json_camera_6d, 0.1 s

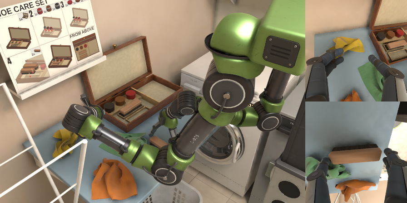R 48 175 1270, -15 89 44, 72 40 -57, 126, tips 0 -76 145, 12 74 147, -12 74 146. L -266 69 1207, -34 16 93, 88 -31 37, 59, tips 0 39 146, 12 -38 146, -12 -37 146. Base. Camera 1815, -1 -81 -59
{"right": {"position": [0.048, 0.175, 1.270], "rotation": [0.679, -0.230, 0.698, 0.719, 0.403, -0.567], "gripper": 0.126, "thumb": [0.000, -0.076, 0.145], "index": [0.012, 0.074, 0.147], "middle": [-0.012, 0.074, 0.146]}, "left": {"position": [-0.266, 0.069, 1.207], "rotation": [-0.344, -0.939, 0.034, 0.877, -0.308, 0.369], "gripper": 0.059, "thumb": [0.000, 0.039, 0.146], "index": [0.012, -0.038, 0.146], "middle": [-0.012, -0.037, 0.146]}, "base": [0.000, 0.000, 0.000]}

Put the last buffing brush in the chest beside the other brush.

{"right": {"position": [0.048, 0.181, 1.274], "rotation": [0.679, -0.230, 0.698, 0.719, 0.402, -0.567], "gripper": 0.126, "thumb": [0.000, -0.075, 0.145], "index": [0.012, 0.074, 0.147], "middle": [-0.012, 0.074, 0.146]}, "left": {"position": [-0.266, 0.069, 1.207], "rotation": [-0.343, -0.939, 0.034, 0.877, -0.308, 0.369], "gripper": 0.059, "thumb": [0.000, 0.039, 0.146], "index": [0.012, -0.038, 0.146], "middle": [-0.012, -0.037, 0.146]}, "base": [0.000, 0.000, 0.000]}
